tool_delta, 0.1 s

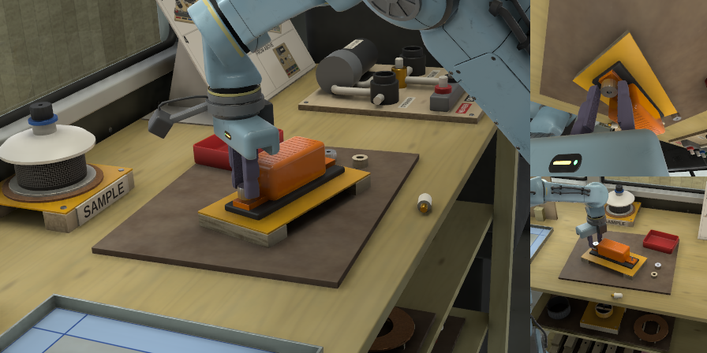R -54 400 978, 0 100 1, -42 -1 91, 27. Camera 1331, -2 38 93, 100 6 0

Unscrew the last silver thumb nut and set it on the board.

R502498500500500475493
